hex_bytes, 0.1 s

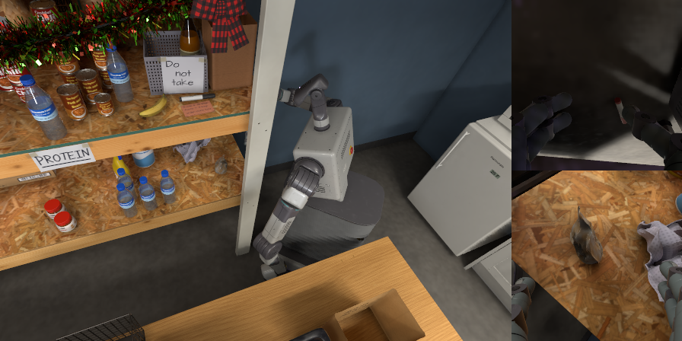R -8 1094 1161, -42 83 -37, -88 -26 41, 126, tips 0 -75 146, 12 74 147, -12 74 147. L 328 1806 581, 43 86 -26, 62 -8 78, 53, tips 0 36 146, 12 -34 147, -12 -35 147. Camera 1937, 7 76 64, 100 -10 0

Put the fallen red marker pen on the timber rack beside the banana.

7F97FC80D8008008000008008008008008008008008008007FE80580C80080080094B800800800800800800800800800
